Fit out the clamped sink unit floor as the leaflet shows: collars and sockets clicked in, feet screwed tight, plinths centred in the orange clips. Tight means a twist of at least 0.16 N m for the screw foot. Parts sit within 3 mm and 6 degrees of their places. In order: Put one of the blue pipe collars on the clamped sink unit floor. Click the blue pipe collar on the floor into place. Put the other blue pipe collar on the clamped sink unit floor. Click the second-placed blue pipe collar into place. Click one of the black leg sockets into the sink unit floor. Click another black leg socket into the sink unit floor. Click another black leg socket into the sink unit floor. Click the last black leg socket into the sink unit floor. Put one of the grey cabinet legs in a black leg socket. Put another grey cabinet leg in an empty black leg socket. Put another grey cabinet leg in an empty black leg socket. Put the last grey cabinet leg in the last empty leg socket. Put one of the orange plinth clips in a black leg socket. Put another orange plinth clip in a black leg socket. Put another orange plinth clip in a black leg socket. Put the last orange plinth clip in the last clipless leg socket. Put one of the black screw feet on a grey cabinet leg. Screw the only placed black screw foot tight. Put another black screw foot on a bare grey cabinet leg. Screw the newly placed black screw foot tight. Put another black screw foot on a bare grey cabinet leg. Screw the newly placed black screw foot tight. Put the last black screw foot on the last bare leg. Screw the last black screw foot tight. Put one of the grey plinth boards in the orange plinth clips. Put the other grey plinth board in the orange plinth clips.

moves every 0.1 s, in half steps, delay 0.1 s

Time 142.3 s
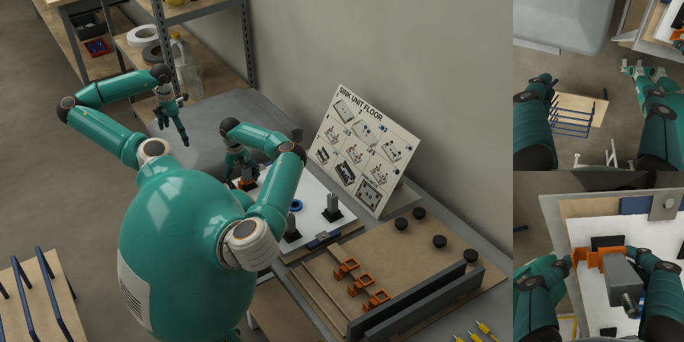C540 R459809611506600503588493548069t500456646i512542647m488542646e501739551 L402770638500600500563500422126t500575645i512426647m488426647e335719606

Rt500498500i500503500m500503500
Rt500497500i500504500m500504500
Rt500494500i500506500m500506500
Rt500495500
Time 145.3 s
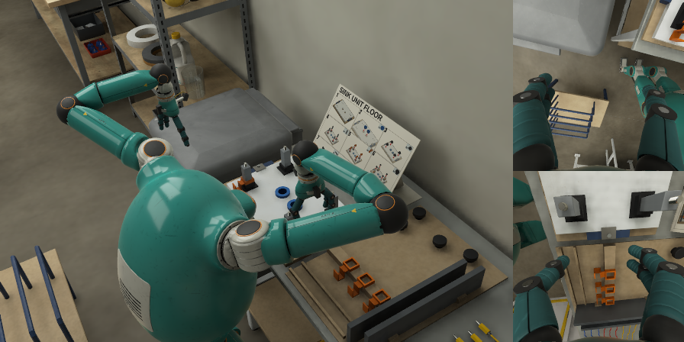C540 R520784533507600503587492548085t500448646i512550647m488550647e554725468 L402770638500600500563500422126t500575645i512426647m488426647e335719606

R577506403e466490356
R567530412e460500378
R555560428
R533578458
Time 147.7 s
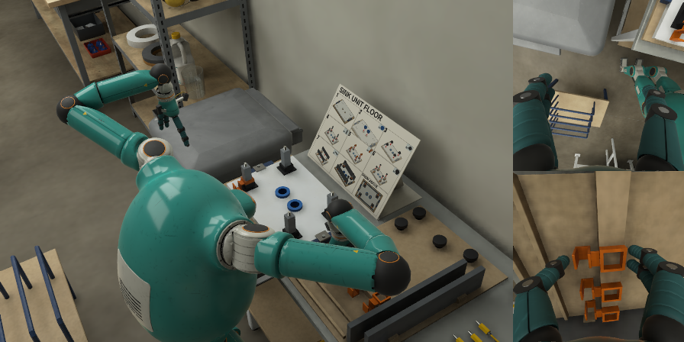C540 R536815513508600502587492549085t500448646i512551647m488550647e549736442 L402770638500600500563500422126t500575645i512426647m488426647e335719606

Ri500489500m500489500
Rt500499500i500500499m500500499
Rt500503500i500498500m500498500
Rt500509499i500495500m500495500
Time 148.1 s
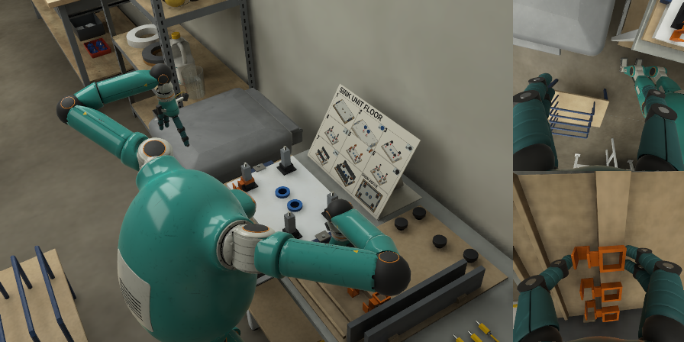C540 R536815513508600502587492549071t500455646i512543647m488543647e549736442 L402770638500600500563500422126t500575645i512426647m488426647e335719606

hold
Rt500512498i500490499m500490499
Rt500512499
Ri500489499m500489499
hold
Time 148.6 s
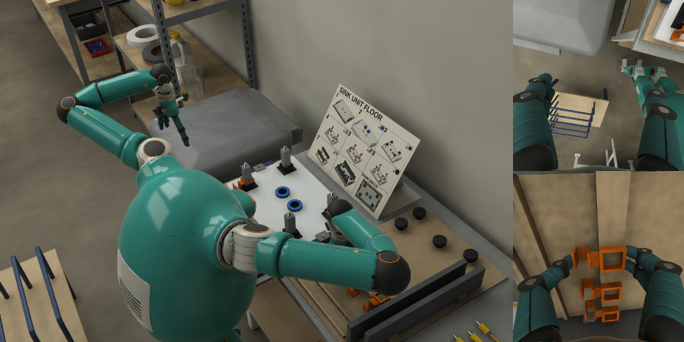C540 R536815513508600502587492549069t500457645i512543646m488543646e549736442 L402770638500600500563500422126t500575645i512426647m488426647e335719606

R500492500
R500482500
R500460500
R500434500
R500408500e485450486
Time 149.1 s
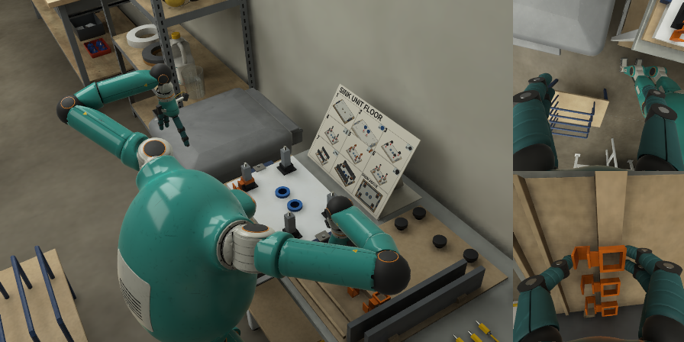C540 R536810513508600502587492549069t500457645i512543646m488543646e549734441 L402770638500600500563500422126t500575645i512426647m488426647e335719606

R500390500
R500388506501510502500
R500402519501530504500
R501428531502546506500
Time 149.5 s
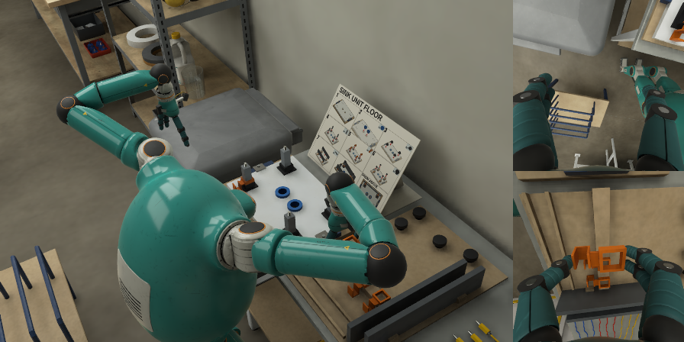C540 R536785514508600503590492543069t500457645i512543646m488543646e546722439 L402770638500600500563500422126t500575645i512426647m488426647e335719606

R501460537502556506500
R502484539501560504500
R502494539501560504500e517496547
R502498539501562504500e514494544
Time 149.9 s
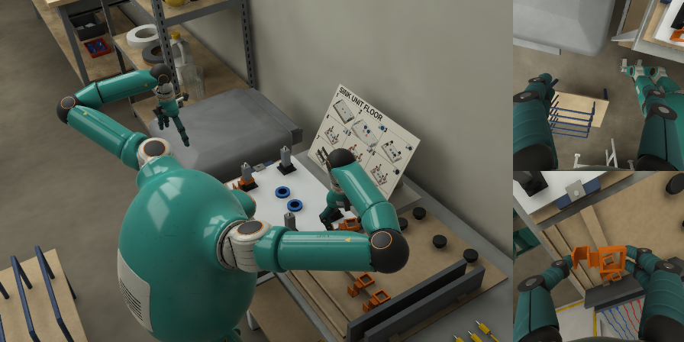C540 R536777522506600501600494503069t500457645i512543646m488543646e549722449 L402770638499600500563500422126t500575645i512426647m488426647e335719606

R500500540501562504500
R500502540503560503500
R502502539501560504500
R502500539501562502500
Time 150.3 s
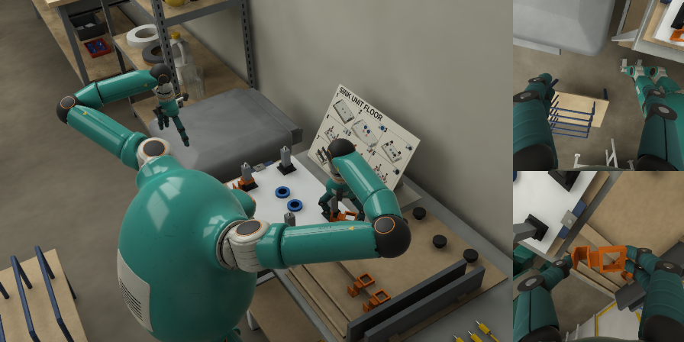C540 R536777529503600500593497463069t500457645i512543646m488543646e551721456 L402770638499600500563500422126t500575645i512426647m488426647e335719606

R502500539501562502500
R502500539501562502500e504494541
R502500539501560502500e502492541
R502500541501560502500e502494541
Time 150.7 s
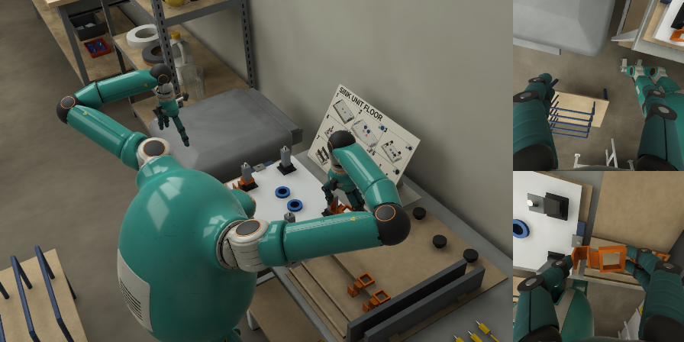C540 R537778538502600499566498425069t500457645i512543646m488543646e553721466 L402770638499600500563500422126t500575645i512426647m488426647e335719606

R500502540499562503500
R500500540499562503500
R502500539499562503500
R502500539499560503500
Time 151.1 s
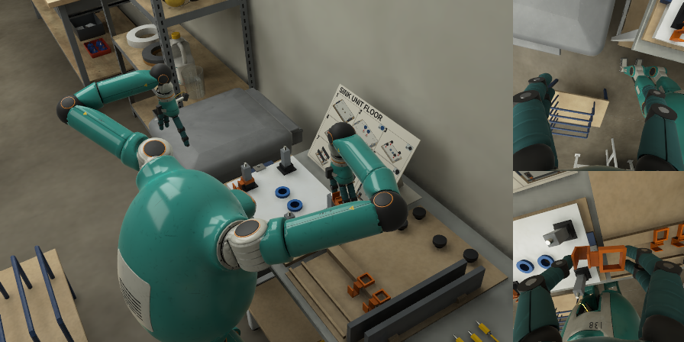C540 R537778547499600498520498402069t500457645i512543646m488543646e553720477 L402770638500600500563500422126t500575645i512426647m488426647e335719606

R502500539498560501500
R502500539498562501500
R502500539498562501500
R502500539498560501500e492490540
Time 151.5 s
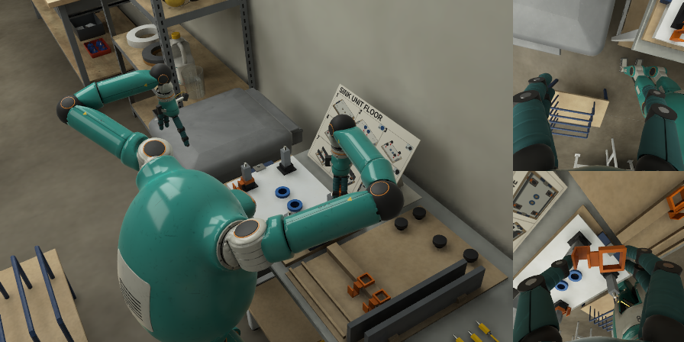C540 R537778556497600497474496403069t500457645i512543646m488543646e552720486 L402770638500600500563500422126t500575645i512426647m488426647e335719606

R500502540496560501500e490490541
R502502539496562501500e491494538
R502502539496562501500
R501508535496556501500
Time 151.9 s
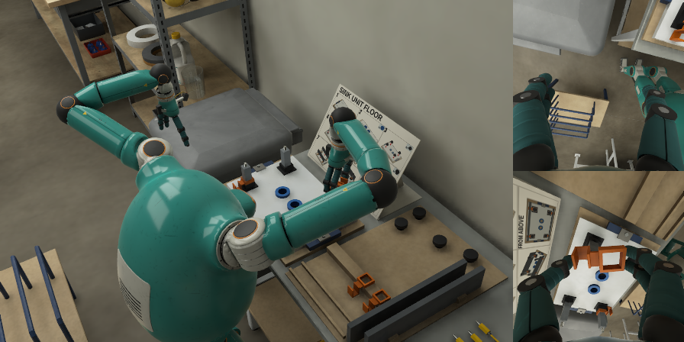C540 R537778565495600496434493425069t500457645i512543646m488543646e550719494 L402770638499600500563500422126t500575645i512426647m488426647e335719606

R501512531497548499500
R501520525497536499500
R500526515498520501500
R499522504500508500500
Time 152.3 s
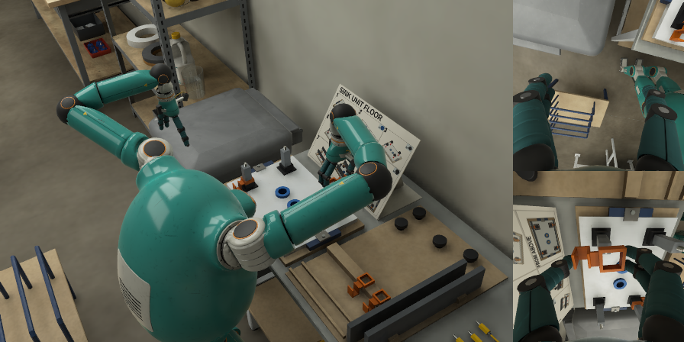C540 R537781571493600495414492450069t500457645i512543646m488543646e549720500 L402770638500600500563500422126t500575645i512426647m488426647e335719606

R500514500
R500508500
R500504500500500500500
R500502500
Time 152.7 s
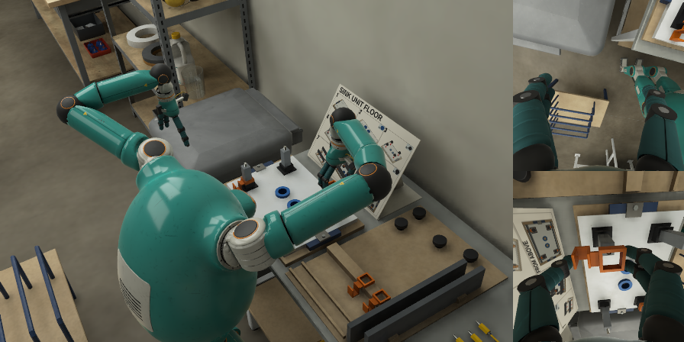C540 R537784571493600495413492452069t500457645i512543646m488543646e549721500 L402770638500600500563500422126t500575645i512426647m488426647e335719606

hold
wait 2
R500510500
R500520500
R500524500
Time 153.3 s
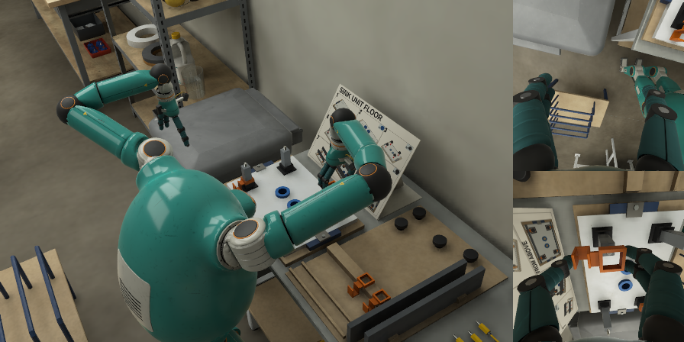C540 R537785571493600495413492452069t500457645i512543646m488543646e550722500 L402770638500600500563500422126t500575645i512426647m488426647e335719606

R500522500503500501500
R500518500
R500514500
R500510500
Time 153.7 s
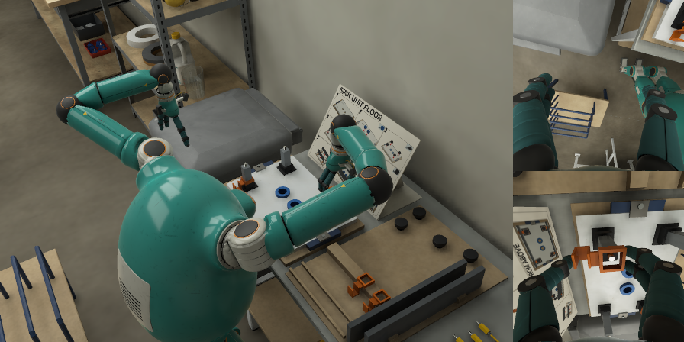C540 R537790571493600496413492452069t500457645i512543646m488543646e550724500 L402770638500600500563500422126t500575645i512426647m488426647e335719606

R500510500
R500510500
R500512500
R500508500
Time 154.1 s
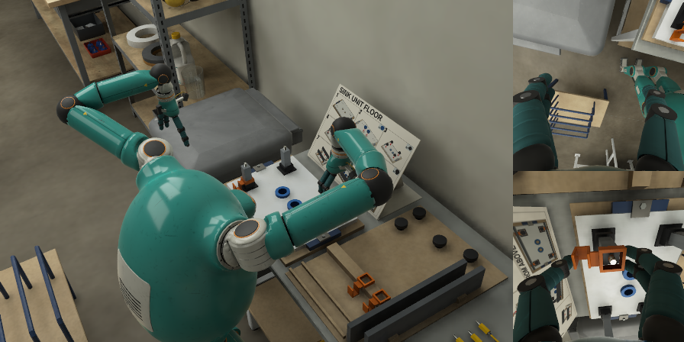C540 R537792571493600496413492452069t500457645i512543646m488543646e551725500 L402770638500600500563500422126t500575645i512426647m488426647e335719606

hold
hold
R500508500
R500520500
